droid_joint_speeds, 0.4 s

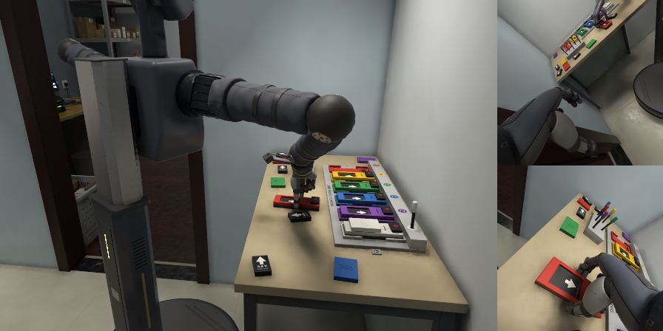R joints 72 90 -113 132 34 -28 39, 352 -300 842, 0 0 -100, 87 49 0, 56, tips 15 7 125, 24 77 126, 6 78 125, -10 40 67, -22 39 59. L joints 30 112 -51 115 139 -47 -75, 350 420 984, 0 1 -100, -50 86 0, 79, tips 15 0 125, 23 -94 126, 6 -94 126, -10 -40 66, -21 -39 60. Torso joints 707. Base. Camera -523 -903 1346, 68 65 -34, 68 -73 -1

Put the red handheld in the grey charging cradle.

[0.00, 0.00, 0.00, 0.00, 0.00, 0.00, 0.00, 0.61, 0.005, 0.089, -0.020, -0.005, -0.043, -0.010, -0.002, -0.048, -0.013, 0.000, 0.000, -0.014, 0.002, 0.003, -0.009, 0.00, 0.00, 0.00, 0.00, 0.00, 0.00, 0.00, 0.17, 0.000, 0.000, 0.000, 0.000, 0.000, 0.000, 0.000, 0.000, 0.000, 0.000, 0.000, 0.000, 0.000, 0.000, 0.000, 0.000, 0.000, 0.000, 0.000]
